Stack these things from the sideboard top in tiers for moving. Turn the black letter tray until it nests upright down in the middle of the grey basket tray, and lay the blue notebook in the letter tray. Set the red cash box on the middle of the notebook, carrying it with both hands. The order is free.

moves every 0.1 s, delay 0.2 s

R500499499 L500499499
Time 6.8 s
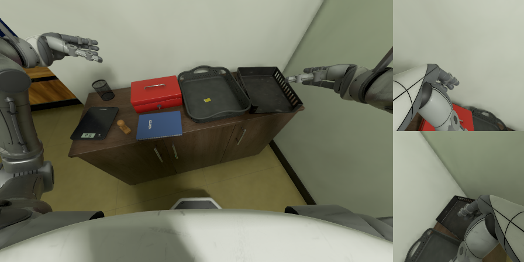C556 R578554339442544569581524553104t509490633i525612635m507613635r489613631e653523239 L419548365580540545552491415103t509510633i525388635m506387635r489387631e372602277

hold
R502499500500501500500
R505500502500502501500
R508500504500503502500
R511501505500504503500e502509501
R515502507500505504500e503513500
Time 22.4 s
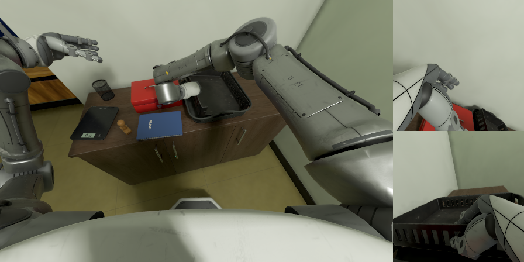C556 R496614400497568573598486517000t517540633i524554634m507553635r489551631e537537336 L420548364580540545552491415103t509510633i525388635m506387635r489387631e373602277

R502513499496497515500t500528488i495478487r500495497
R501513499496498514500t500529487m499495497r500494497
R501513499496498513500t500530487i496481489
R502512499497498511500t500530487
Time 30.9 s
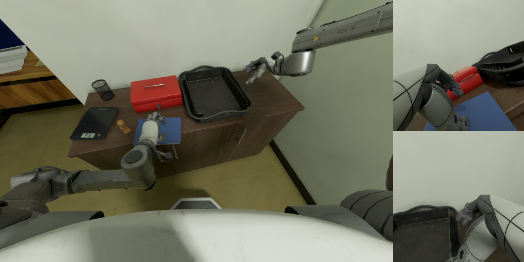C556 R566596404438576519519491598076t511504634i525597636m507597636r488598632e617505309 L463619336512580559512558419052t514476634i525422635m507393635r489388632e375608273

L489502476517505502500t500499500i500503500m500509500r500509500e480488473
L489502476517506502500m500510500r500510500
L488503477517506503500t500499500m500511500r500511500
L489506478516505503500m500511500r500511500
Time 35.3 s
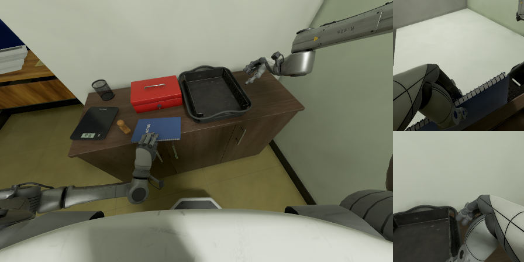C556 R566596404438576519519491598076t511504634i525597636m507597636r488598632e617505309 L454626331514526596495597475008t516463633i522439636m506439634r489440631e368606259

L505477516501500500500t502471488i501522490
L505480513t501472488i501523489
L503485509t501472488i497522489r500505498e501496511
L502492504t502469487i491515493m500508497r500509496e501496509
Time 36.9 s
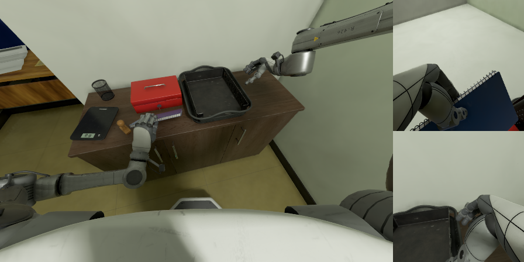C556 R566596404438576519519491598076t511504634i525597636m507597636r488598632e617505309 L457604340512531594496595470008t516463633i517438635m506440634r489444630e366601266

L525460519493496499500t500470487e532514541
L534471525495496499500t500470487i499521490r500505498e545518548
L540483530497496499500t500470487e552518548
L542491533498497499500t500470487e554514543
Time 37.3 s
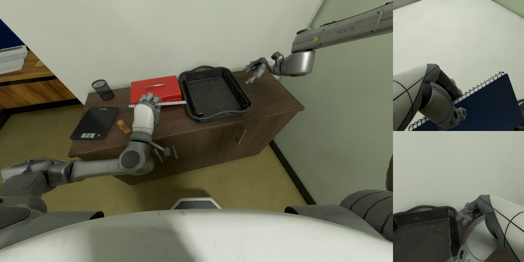C556 R566596404438576519519491598076t511504634i525597636m507597636r488598632e617505309 L465587347507542590499591458008t516464633i523439635m506440634r488440631e373602278

R500499498 L542494533499497498500t500470487e553510538
L542495533499497498500t500470487e552505534
L542495533499497499500t500470487e551501531
L541495534498496499500t499470487e550498529
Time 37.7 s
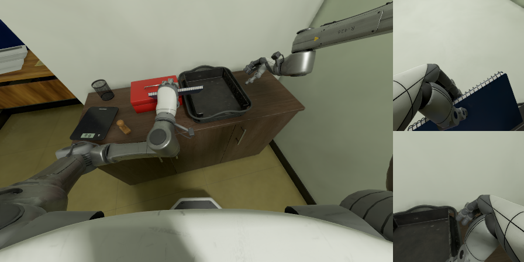C556 R566596404438576519519491598076t511504634i525597636m507597636r488598632e617505308 L482584360503546589503589454008t516464633i522439635m506440634r488441631e395609296

L542496534498496498500t499470487e550495526
L542496533498497498500t499470487e549492523
L541495533499497498500t499470487e548490520
L540495533499497498500t499470487e547488518
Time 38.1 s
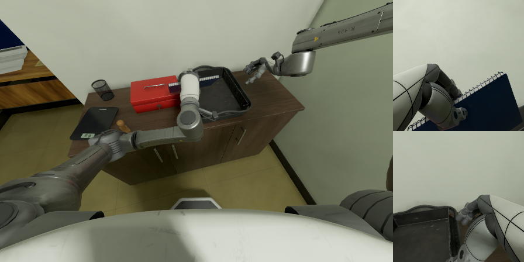C556 R566596404438576519519491598076t511504634i525597636m507597636r488598632e617506308 L500583375499550587507587450008t516464633i522439635m506440634r488441631e417608308

L540496533498497498500t499470487e548486516
L539500532498497498500t498470487e546487512
L531511525499496497500t498470487e539493505
L521522516500496497500t498470487e529500498
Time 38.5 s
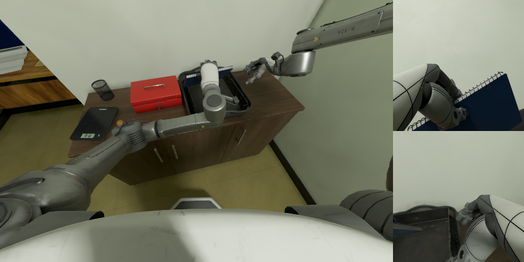C556 R566596404438576519519491598076t511504634i525597636m507597636r488598632e617505308 L517582390496553585512584448008t516464633i522439635m506440634r488441631e437604316

L510523508501497497500t498470487e517505495
L503518502502498497500t498470487e508506495
L499510499t498470487m500508496
Lt497470487
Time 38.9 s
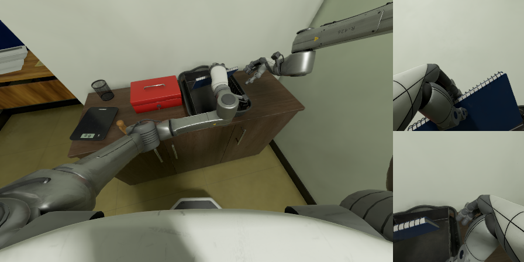C556 R566596404438576519519491598076t511504634i525597636m507597636r488598632e617505308 L525591396494554584518583448008t516464633i522439635m506440634r488441631e450603316

Lt497470487
L500498499500500500500t497470487
Lt497470487
L499498498t497470487
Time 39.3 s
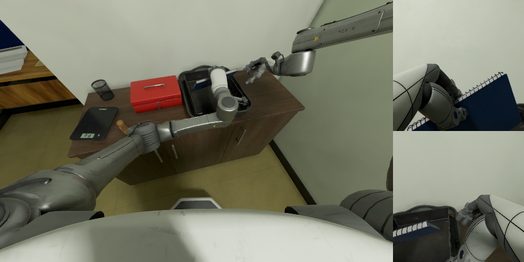C556 R566596404438576519519491598076t511504634i525597636m507597636r488598632e617505308 L525593396494554584519583448008t516464633i522439635m506440634r488441631e450604315

L499501497502501502500t497470487
L499505497503503503500t496470487
L499510496504505504500t496470487
L499515495505506505500t496470487
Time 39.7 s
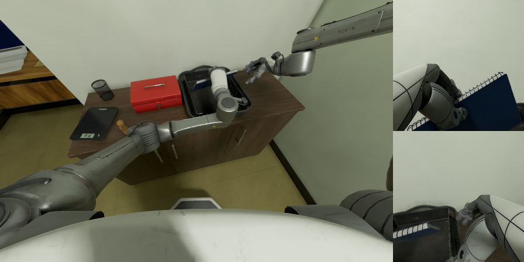C556 R566596404438576519519491598076t511504634i525597636m507597636r488598632e617505308 L526593396494553585517584449008t516464633i522439635m506440634r488441631e450604315

L499520495505506505500t496470487
L499522496504505504500t496470488
L500519497503504502500t496470488e494502498
L499514498500502501500t495470487
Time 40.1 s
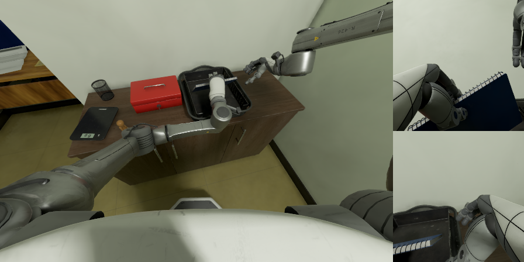C556 R566596404438576519519491598076t511504634i525597636m507597636r488598632e617505308 L526601395498547588507588453008t516464633i522439635m506440634r488441631e445606314

L499510499493500500500t495470487
L499510500486499499500t497478492i500518492m499506497r500503499
L500512501484499499500t498492497i500505498m500502499r500501500
L500516501483499500500t500499500i499498501m500499501r500499500
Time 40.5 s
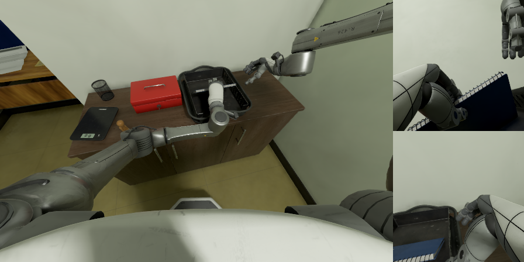C556 R566596404438576519519491598076t511504634i525597636m507597636r488598632e617505308 L526608394499552585505585448008t516465633i522440635m506441634r488442631e443608313

L500519501483498500500t500498499i499497501m501497501r500498500e509502498
L499519500484498499500m500498501r500498500e509501499
L499516500488498499500t501497499i500499500m500498500r500498500
L500512499491499499500t500498499i499498500m500498500r500497500
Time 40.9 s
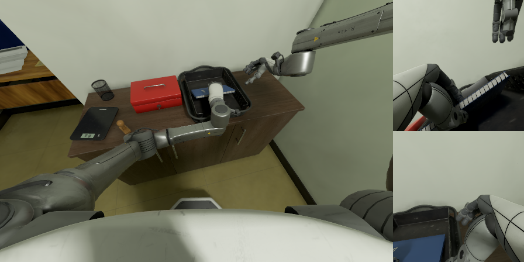C556 R566596404438576519519491598076t511504634i525597636m507597636r488598632e617505308 L526616395498572570507570429014t515469634i522438636m507439634r488441631e446609311

L500509499492499499500t500499499i500492500m500493500r500491500
L499507500491499499500t501496499i501493499m500495500
L499505500492499499500t500498499i502491499m500492500r500490500
L500503499493499499500t500498500i503494500m500494500r500494500
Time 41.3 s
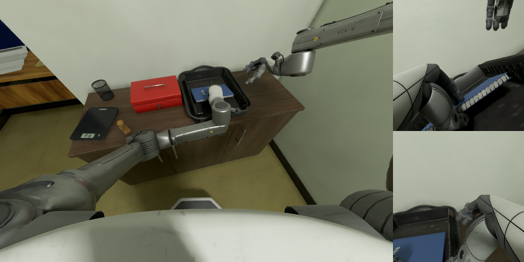C556 R566596404438576519519491598076t511504634i525597636m507597636r488598632e617505309 L526622394498580560509560420025t515474634i521432636m507432635r488434631e449610310

L500502499492499499500t500501500i502495501m500492500r500493500
L500501500492500499500t500502500m500497501
L500501499492499499500t499505499i500496500m500496500r500494500
L500501497491499499500t500503499i500499499m500501500r500498500
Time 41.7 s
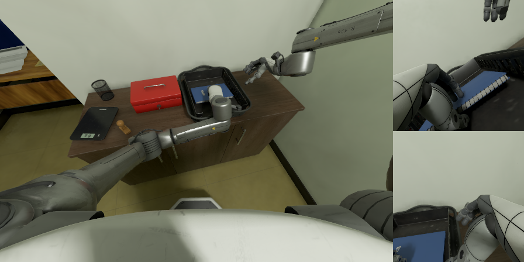C556 R566596404438576519519491598076t511504634i525597636m507597636r488598632e617505308 L527625394498587550511550414035t514475634i524424636m507423635r488425631e451610310

L500500495491499499500t499505500i500496500m500497500r500496500
L500499495491499498500e506495504
L500499497491499499500t499508500i500494500m500494500r500494500
L500499498492499499500t499508500
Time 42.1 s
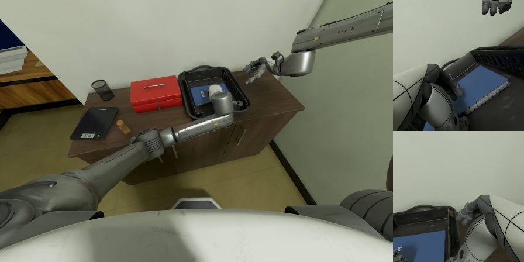C556 R566596404438576519519491598076t511504634i525597636m507597636r488598632e617505308 L527626393499592538513538408042t514479633i524421635m507421635r488420631e453609310

L500493498t499507500
L499486498t499505500
L499476498t500499500
L499469498t501496500
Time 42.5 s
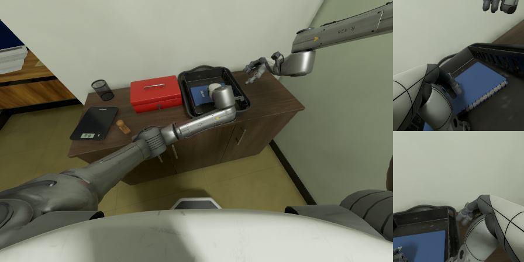C556 R566596404438576519519491598076t511504634i525597636m507597636r488598632e617505308 L527624392500595530514529405055t512487634i524416635m507416635r488415631e455607311

L500467497t501495500
L500468497e504485510
L500475498
L499482499
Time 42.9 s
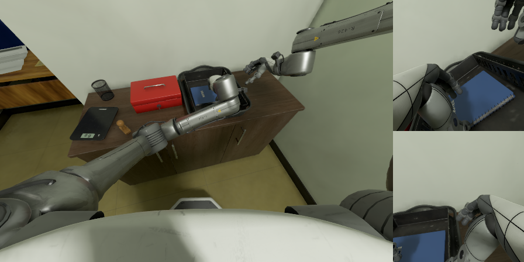C556 R566596404438576519519491598076t511504634i525597636m507597636r488598632e617505308 L527612391500595530514530406052t513484634i524416635m507416635r488415631e457604314

L499491499
hold
hold
hold
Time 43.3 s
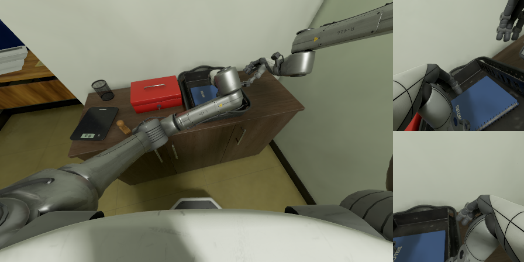C556 R566597404438576519519491598076t511504634i525597636m507597636r488598632e617506308 L527606391500595530514530406051t513483634i524416635m507416635r488415631e457601316

L491498500t500497500i500503500m500503500r500503500
L480497502499500499500t501494500i500507500m500507500r500507500
L466495504499499498500t501491500i500510500m500510500r500510500
L456494506499498498500t502490500i500510500m500510500r500511500e467504502
L449494507499499498500t501492500i500504500m500505500r500504500e454497506
